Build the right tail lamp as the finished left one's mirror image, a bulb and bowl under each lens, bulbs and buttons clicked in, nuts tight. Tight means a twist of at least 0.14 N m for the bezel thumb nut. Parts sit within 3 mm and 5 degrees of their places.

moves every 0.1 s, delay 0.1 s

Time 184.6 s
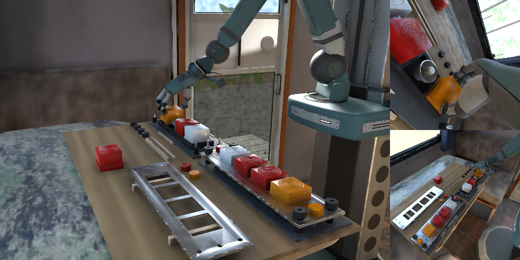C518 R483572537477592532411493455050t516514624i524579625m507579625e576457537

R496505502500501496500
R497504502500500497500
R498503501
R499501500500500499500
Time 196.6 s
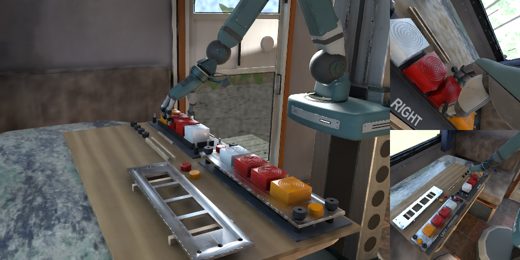C518 R488575523487597523410498456051t516514625i524579625m506579626e577457534

Rt500503499i500499500m500499499
Rt500499500i500499500m500499500
Rt500498500i500502500m500502500
Rt500496500i500505500m500504500
Rt500494500i500508500m500508500
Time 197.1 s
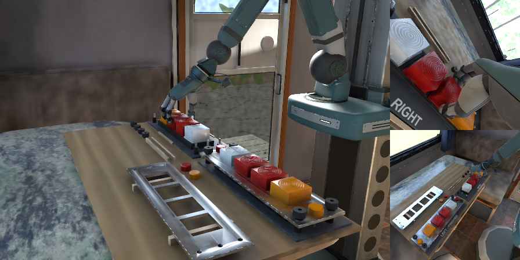C518 R488575523487597523410498456053t516512624i524580625m506580626e577457534

Rt500495500i500505500m500506500
Rt500497500
Ri499500500
R500496500
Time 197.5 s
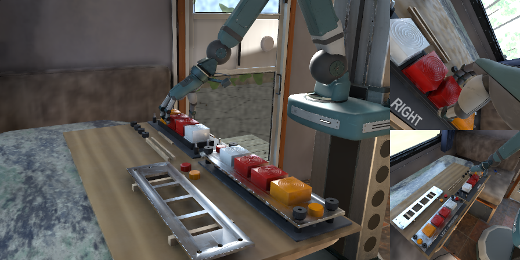C518 R488575523487597523410498456065t515507624i524586625m506587626e577457534

R500489500
R500482494499500499500t500501500
R499479483498499499500
R498483471496498500500t500512500i500487500m500488500
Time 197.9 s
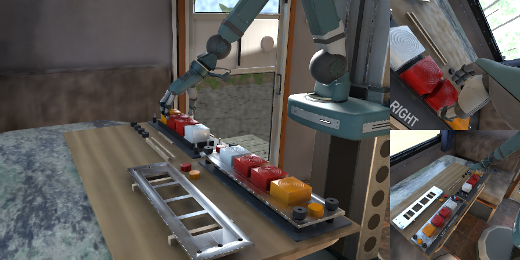C518 R488570521488597522410499456064t515507624i524586625m506587626e580456534

R498488461495498500500
R498494455494497499500t500511500i500488500m500488499
R498496451494497499500t500502500i500499500m500499499
R498498449493498498500t500504499i500499500m500498499
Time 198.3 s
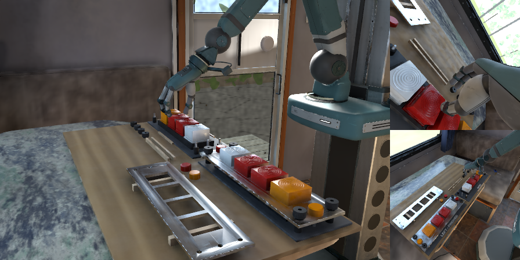C518 R487566505488598515412496453040t516518624i524573625m506574625e581455532

R499498447493498498500t500499500m500500501
R499500446493498498500t500502500i500497500m500497500
R499500444492498498500t500502500i500499500
R498500444492499498500t500504500i500499500
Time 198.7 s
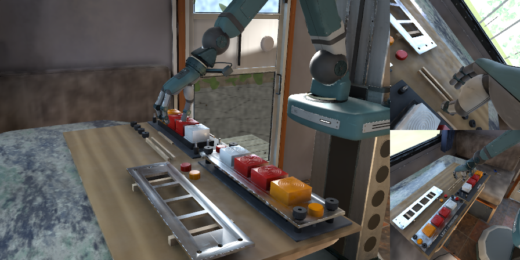C518 R487565484491599505413494451039t516519624i524572625m506573625e578457526

R498500444493499498500t499500500m500501500
R498500445493499497500t500503500i500498500m500498500
R499500445493500497500t500499500i501500500m500499500
R499500445493500497500i500501500m500499500
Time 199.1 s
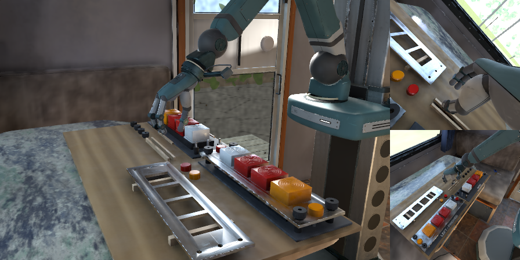C518 R486565461495600495413493451035t515522624i524571625m506572625e573461518

R499500445493500497500t500499500i500501500
R498500446493501496500m500501500
R498500447493501496500
R498501448493501496500
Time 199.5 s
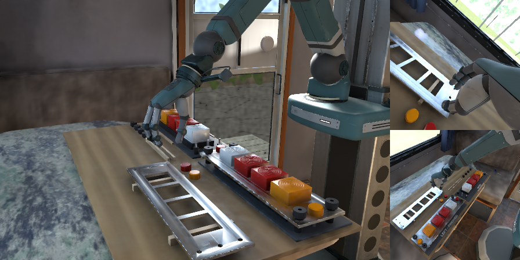C518 R485565439500599486412494452036t515521624i524572625m506572625e568466509

R499502449494501497500
R499503451494502496500
R498503452494502496500
R498505454494502497500
